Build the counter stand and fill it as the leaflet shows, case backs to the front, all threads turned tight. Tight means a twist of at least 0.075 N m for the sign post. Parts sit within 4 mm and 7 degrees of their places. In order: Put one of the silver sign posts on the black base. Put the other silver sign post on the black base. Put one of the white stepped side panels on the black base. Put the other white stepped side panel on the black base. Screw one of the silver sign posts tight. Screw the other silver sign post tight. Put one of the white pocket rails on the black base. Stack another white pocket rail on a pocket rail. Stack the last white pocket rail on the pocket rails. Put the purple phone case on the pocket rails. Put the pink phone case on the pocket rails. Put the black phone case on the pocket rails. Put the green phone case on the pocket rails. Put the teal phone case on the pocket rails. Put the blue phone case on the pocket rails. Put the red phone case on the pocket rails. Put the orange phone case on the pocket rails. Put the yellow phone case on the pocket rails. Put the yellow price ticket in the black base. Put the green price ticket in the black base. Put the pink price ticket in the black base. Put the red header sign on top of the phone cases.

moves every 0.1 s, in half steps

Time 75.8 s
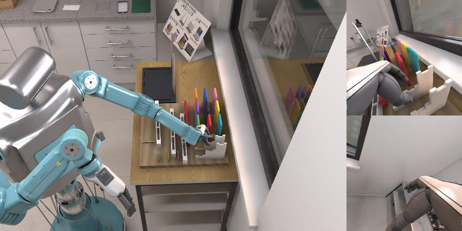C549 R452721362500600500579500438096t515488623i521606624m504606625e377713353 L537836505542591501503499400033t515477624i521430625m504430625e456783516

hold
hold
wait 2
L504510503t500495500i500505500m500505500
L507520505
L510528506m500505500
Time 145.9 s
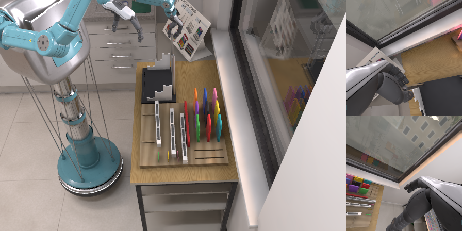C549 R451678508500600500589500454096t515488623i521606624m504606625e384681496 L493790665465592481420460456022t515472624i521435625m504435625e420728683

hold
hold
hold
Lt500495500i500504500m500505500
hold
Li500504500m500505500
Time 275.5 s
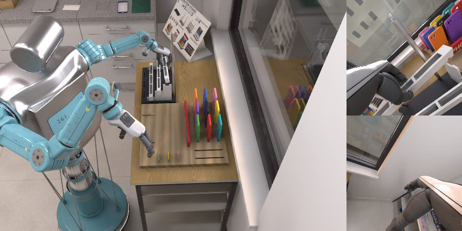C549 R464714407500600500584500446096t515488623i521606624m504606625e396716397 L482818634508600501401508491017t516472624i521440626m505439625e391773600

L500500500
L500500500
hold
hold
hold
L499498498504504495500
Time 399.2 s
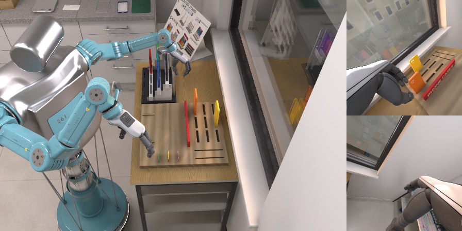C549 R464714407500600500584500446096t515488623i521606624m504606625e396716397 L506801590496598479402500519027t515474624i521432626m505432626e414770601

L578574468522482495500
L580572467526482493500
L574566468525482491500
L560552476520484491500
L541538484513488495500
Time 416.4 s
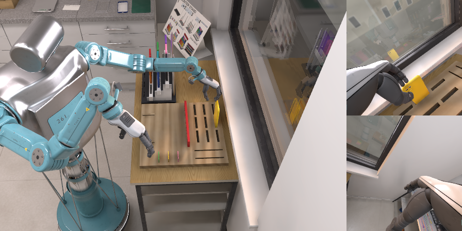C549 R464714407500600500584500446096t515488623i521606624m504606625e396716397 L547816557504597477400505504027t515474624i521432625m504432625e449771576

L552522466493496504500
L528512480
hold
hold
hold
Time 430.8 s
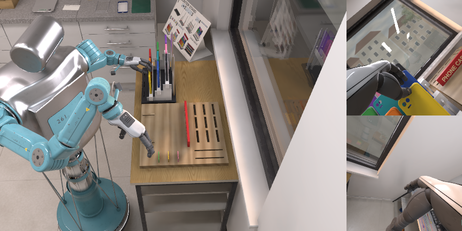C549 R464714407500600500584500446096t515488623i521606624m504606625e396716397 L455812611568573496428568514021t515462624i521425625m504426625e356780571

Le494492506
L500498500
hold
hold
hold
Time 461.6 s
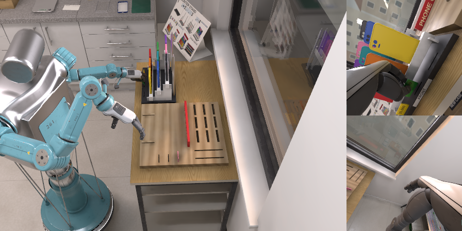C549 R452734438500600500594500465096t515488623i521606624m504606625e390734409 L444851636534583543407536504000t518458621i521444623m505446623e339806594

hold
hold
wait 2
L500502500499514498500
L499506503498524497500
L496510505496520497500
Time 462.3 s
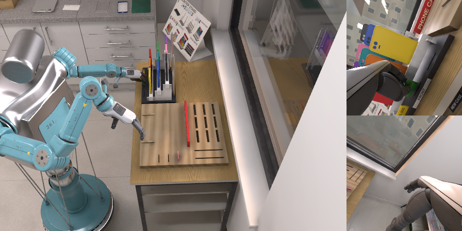C549 R452734438500600500594500465096t515488623i521606624m504606625e390734409 L444852636539583540408537512000t518458621i521444623m505446623e338799601

L497510502497508499500
L497506499
L496502497
L499502498500502500500
L505504497500504500500
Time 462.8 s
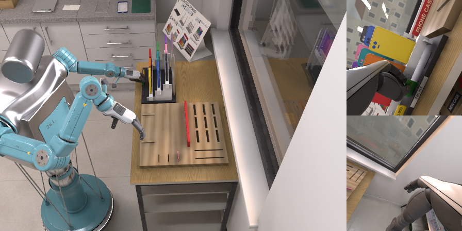C549 R452734438500600500594500465096t515488623i521606624m504606625e390734409 L444853636541583538409538515000t518458621i521444623m505446623e338795606

L508504493500504500500
L509502491497504502500
L507500496488504500500
L505504504481504499500
L503506510477504499500
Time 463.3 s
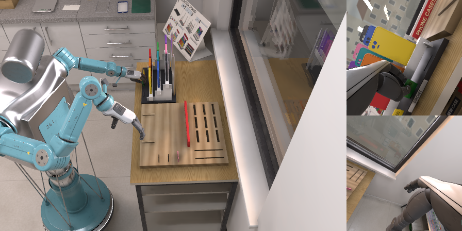C549 R452734438500600500594500465096t515488623i521606624m504606625e390734409 L445854635542586530409539516000t517458621i521444623m505446623e341789612

L503506510477504499500
L506508506
L506512503498500501500
L505508502
hold
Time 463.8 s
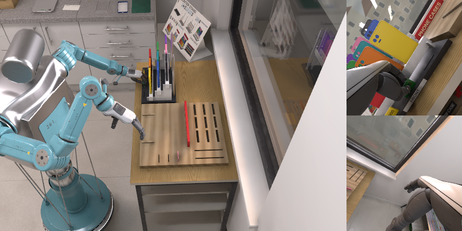C549 R452734438500600500594500465096t515488623i521606624m504606625e390734409 L446856636542588521409540513000t517458621i521444623m505445624e348781620

hold
Lt499504500i500497500m500497500
Lt500503500i499497500
Lt500503499i499497500m501497500
Lt500504500i499497500m501497500
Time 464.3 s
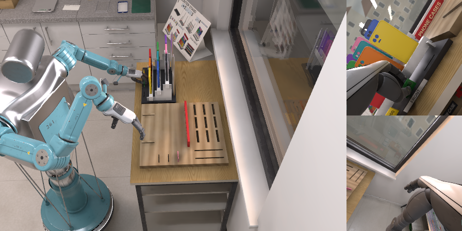C549 R452734438500600500594500465096t515488623i521606624m504606625e390734409 L447856636542588521409540513004t517460621i521441623m505442624e348781620

Lt499507501i500497500m500497500
Lt499505502i501497501m499499501
Lt499502501i501500501
Lt499501501
Lt499502501
Li500500501m500500501
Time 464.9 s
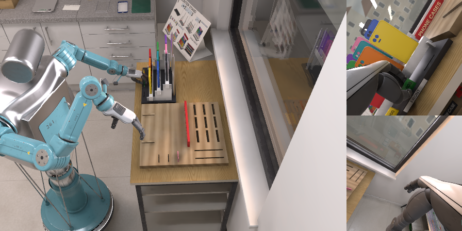C549 R452734438500600500594500465096t515488623i521606624m504606625e390734409 L447856636542588521409540513012t516467623i521439624m504440625e348781620

Lt499503502
hold
L500502500t500503501
L500488500t500505501
L498464501t500508501
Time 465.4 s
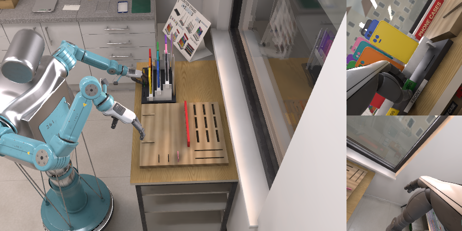C549 R452734438500600500594500465096t515488623i521606624m504606625e390734409 L447855636542588521409540513015t515470624i521438625m504440626e347781620

L489438492498500501500t500504501
L474424478492500502500t499500500
L470424455485500506500t500498500
L475438427475498509500e446500477
L483450409468498513500t500498500e453536460
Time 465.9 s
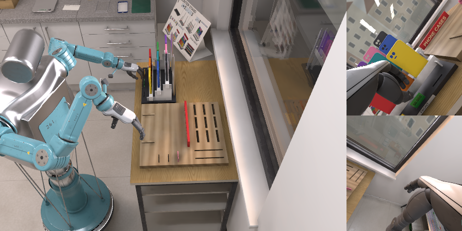C549 R452734438500600500594500465096t515488623i521606624m504606625e389734409 L441838627538592512408537509018t515472625i521438625m504440626e335776617

L487454402467498514500e464562447
L490456400468498513500e478568444
L494462398473498513500e494556456
L507474398477500513500e517546472
L528492398481500511500
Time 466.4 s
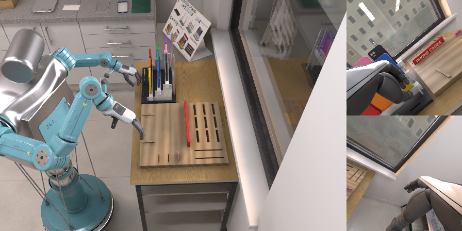C549 R452734438500600500594500465096t515488623i521606624m504606625e390734409 L439828599528595489404528498017t515471625i521438625m504440626e331791605

L545506400483500510500
L553514402485500510500e576548492
L557518404488500511500e584544490
L557518404489500509500
L557518404490500508500
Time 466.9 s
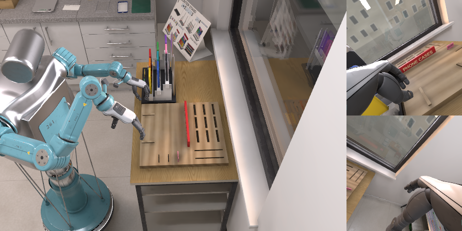C549 R452734438500600500594500465096t515488623i521606624m504606625e390734409 L453832573519595477402518495017t515471625i521438625m504440626e350804601

L557518404493500508500
L557520404496500509500
L556520403499502507500
L556518403501502506500
L557516402503502505500
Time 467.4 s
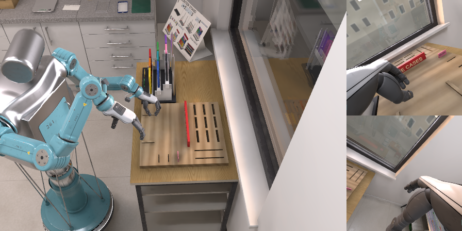C549 R452734438500600500594500465096t515488623i521606624m504606625e390734409 L466836551513596474401512495017t515471625i521438625m504440626e373814588

L557518402505502504500
L556518403507502505500
L555518401509502504500
L556518400509502504500
L556518400514504504500
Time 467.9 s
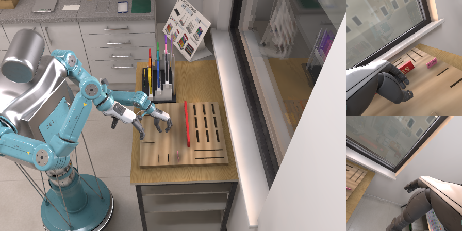C549 R452734438500600500594500465096t515488623i521606624m504606625e390734409 L482842523507598480400506497017t515471625i521438625m504440626e393815566

L556516400516504505500e577472421
L554518399518504504500e585456434
L555520401518504504500e587440438
L549516415517504502500e570438429
L537512436513502502500
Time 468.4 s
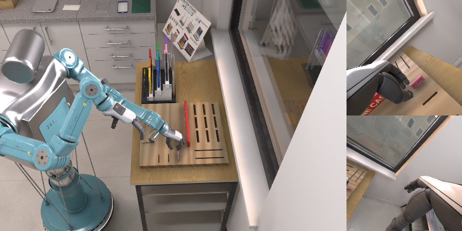C549 R452734438500600500594500465096t515488623i521606624m504606625e390734409 L497846498502600497400502502017t515471625i521438625m504440626e415803547

L522508458507502501500
hold
L503500496
hold
hold
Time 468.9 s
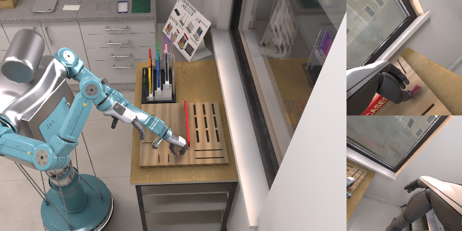C549 R452734438500600500594500465096t515488623i521606624m504606625e390734409 L500847493502600500400502503017t515471625i521438625m504440626e418799540

hold
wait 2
L497508502501500497500t500502500i500495500m500493500
L495518503502500495500
L495524503
L498524501
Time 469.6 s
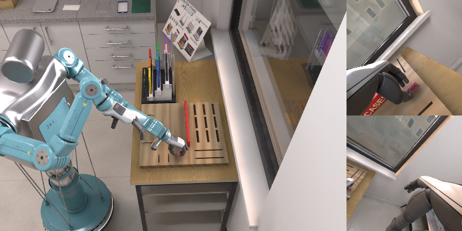C549 R452734438500600500594500465096t515488623i521606624m504606625e390734409 L499850494504600501400504503024t515473625i521434625m504434626e416800541

L498524501
L497522499
L497514499
hold
hold
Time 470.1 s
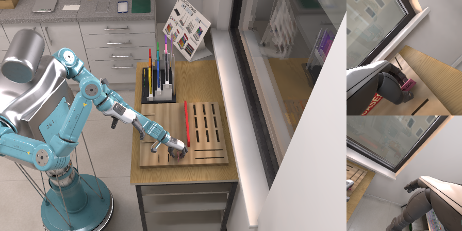C549 R452734438500600500594500465096t515488623i521606624m504606625e390734409 L499854493504600500400504503024t515473625i521434625m504433626e415801540

hold
Lt501492499i501503500m499504500
Lt502489498i501506499
Lt502489497
Lt502489497i500506498m500504499
Lt501490497i499506498m501505499
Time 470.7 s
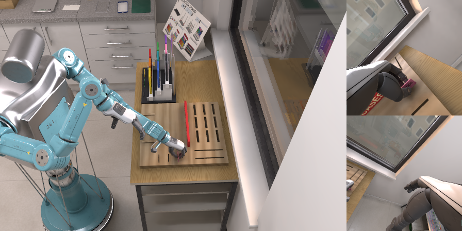C549 R452734438500600500594500465096t515488623i521606624m504606625e390734409 L499854493504600500400504503007t517461622i522440624m503438625e415801540

Lt501492498i499506498
Lt501492497i499506498m500504499
Lt501491497m500505499
Lt501490496m500505498
Lt500490496m500505498
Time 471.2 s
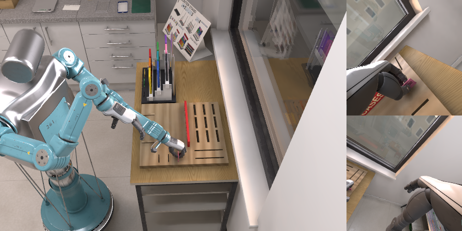C549 R452734438500600500594500465096t515488623i521606624m504606625e390734409 L499854493504600500400504503000t517456621i522442624m504443625e415801540

Lm500506497
hold
hold
L500470500
L497442504
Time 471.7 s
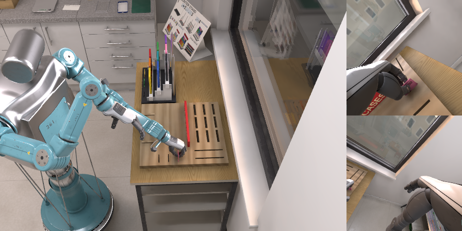C549 R452734438500600500594500465096t515488623i521606624m504606625e390734409 L499850493505600500400505503000t517456621i522442624m504444624e416801541

L486428524499500498500e502508545
L469438547498500497500e491520569
L453464572497500495500e470534590
L441490588497500495500
L434504596497500495500
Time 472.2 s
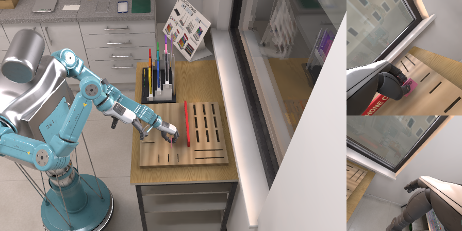C549 R452734438500600500594500465096t515488623i521606624m504606625e390735409 L488840509509600498400509503000t517456621i522442624m504444624e410807559

L435508598496502493500
L435508598496502493500
L435508598496500493500
L434508596496500493500
L434508596496500493500
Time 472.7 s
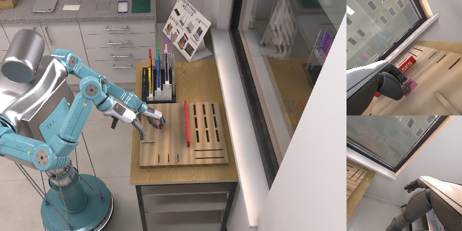C549 R452734438500600500594500465096t515488623i521606624m504606625e390734409 L473842532515599495401516503000t517456621i522442624m504444624e390810587

L437506597498500492500e419464602
L437506597498500492500
L436508595496500493500
L436508595496502493500
L436508595497502495500
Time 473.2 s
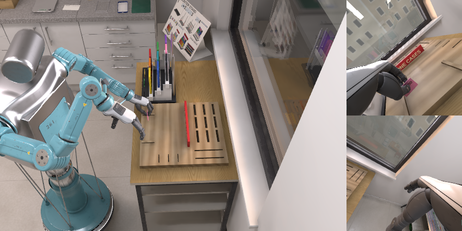C549 R452734438500600500594500465096t515488623i521606624m504606625e390735409 L455843559523597491403524504000t517456621i522442624m504444624e367798610

L434508596499500494500
L438508599498500492500
L445510602498500492500
L459510607496500493500
L475508612495500491500
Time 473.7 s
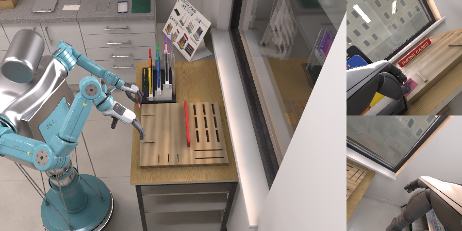C549 R452734438500600500594500465096t515488623i521606624m504606625e390735409 L441845585530595488405530503000t517456621i522442624m504444624e343781618

L494508613495500491500
L509510611497500490500
L520510606497500490500
L521514596498500492500
L514524563
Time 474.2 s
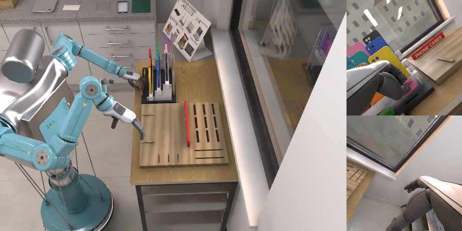C549 R452734438500600500594500465096t515488623i521606624m504606625e390735409 L444847610537592485407537503000t517456621i522442624m504444624e345773623

L506534527499500498500
L501524506
hold
hold
hold
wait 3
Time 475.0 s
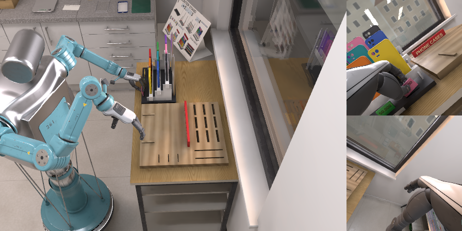C549 R452734438500600500594500465096t515488623i521606624m504606625e390734409 L445852614537591484408538502000t517456621i522442624m504444624e347775622

L498506501499506487500
L497510499500512475500e481552470
L497512499500510479500
L497510499500506491500
L497508499
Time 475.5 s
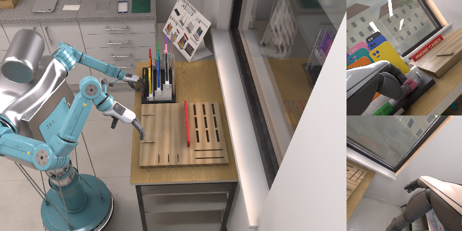C549 R452734438500600500594500465096t515488623i521606624m504606625e390734409 L444853614548586481414550508000t517456621i522442624m504444624e345783618

L496504500
L501502502498498501500
L505502504498496501500
L508504507501494502500
L508504510504494500500
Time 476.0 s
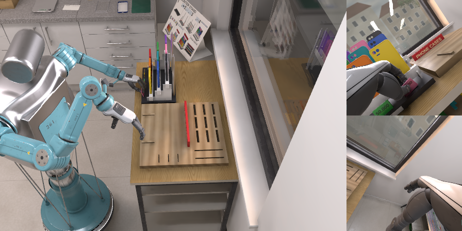C549 R452734438500600500594500465096t515488623i521606624m504606625e390734409 L445855614547586482413549506000t517456621i522442624m504444624e345784617

L506502503512496500500
L504504495521496500500
L502506492523496501500
L504506491522496499500
L506510494
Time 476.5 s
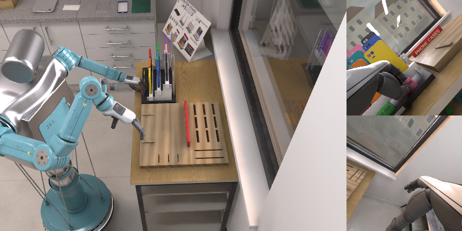C549 R452734438500600500594500465096t515488623i521606624m504606625e390734409 L446856614548588498413548511000t517455621i522441624m504444624e342787614

L508512498503500501500
L506508499498500501500
hold
hold
Lt499504500i500497500m500497500
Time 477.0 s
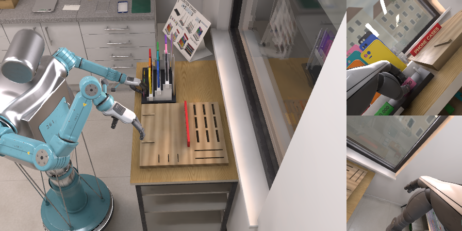C549 R452734438500600500594500465096t515488623i521606624m504606625e390734409 L447857614547588499413547511000t517455621i522441624m504444624e343789614

Lt500503500i499497500
Li499497500m500497500
Lt500504500i499497500m500497500
Lt499505500i500497500m500499500
Lt498506501i501499500
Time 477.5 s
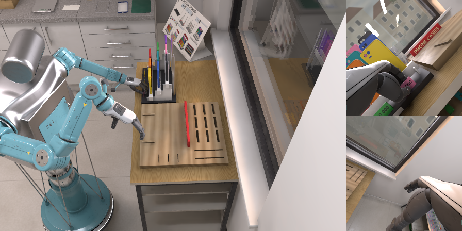C549 R452734438500600500594500465096t515488623i521606624m504606625e390734409 L447857614548588499413547511007t517460621i521436624m503439624e343789613

Lt498506502i501501501m500501501
Li500503500
Lt499505501
Lt500506502i500501501
Lt500508502i500500501
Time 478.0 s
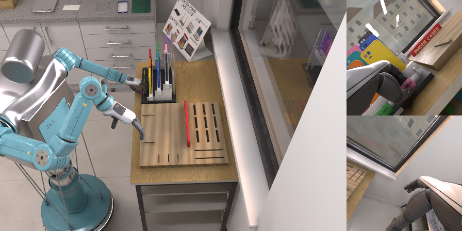C549 R452734438500600500594500465096t515488623i521606624m504606625e390734409 L447857614548588499413548511010t515464622i521438625m504440625e343789613

Lt500508503i500499501
Lt500510503
Lt500511503
L498496501t500512503
L497474502
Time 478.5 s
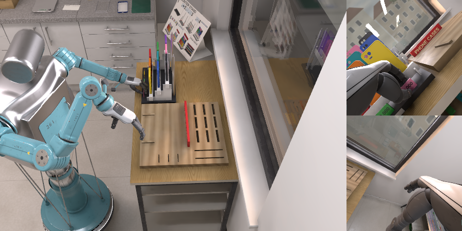C549 R452734438500600500594500465096t515488623i521606624m504606625e390735409 L447856614548588499413548511012t515466623i521437625m504440625e343788614

L491450496t500512502
L481432478499500503500t499502500
L474440469498498505500t499496499
L482466480t499494499
L494490494
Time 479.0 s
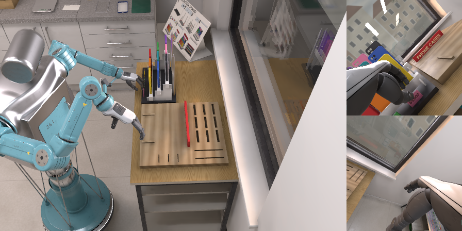C549 R452734438500600500594500465096t515488623i521606624m504606625e390734409 L443844610545589499411545510020t514473625i521437625m504440625e337778617

Lm501500500
L500500500
L501500497t501499500i500498500m500496500
L503498464499498507500t501505500i500493500m500490500
L507496423500496516500t501508500i500490500m500487500
